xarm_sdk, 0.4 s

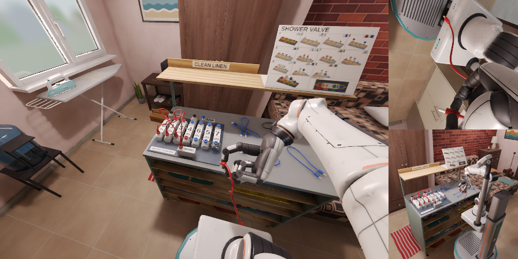R 282 142 1139, -7 95 -31, -69 -27 -68, 0, tips 25 52 154, 26 79 156, 9 64 89, -14 61 80, -31 59 72. Base. Head 14 43. Camera 20 176 1541, 71 17 -69, 23 -97 0
arm.set_servo_cartesian([281.9, 142.2, 1139.3, -114.6, 41.9, -13.1])
arm.set_gripper_position(0)
arm.move_thumb(25.5, 51.9, 153.9)
arm.move_index(26.0, 79.1, 156.3)
arm.move_middle(9.3, 63.8, 89.2)
arm.move_ring(-14.0, 60.6, 79.6)
arm.move_little(-31.3, 59.1, 72.2)
base.move(0.0, 0.0, 0.0)
head.move(13.5, 43.4)

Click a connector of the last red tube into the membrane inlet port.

arm.set_servo_cartesian([266.9, 176.4, 1089.1, -142.9, 59.0, -47.0])
arm.move_thumb(27.9, 76.9, 140.8)
arm.move_index(31.0, 55.1, 141.3)
arm.move_middle(9.3, 64.4, 89.7)
arm.move_ring(-14.3, 61.5, 79.4)
arm.move_little(-30.0, 59.1, 72.7)
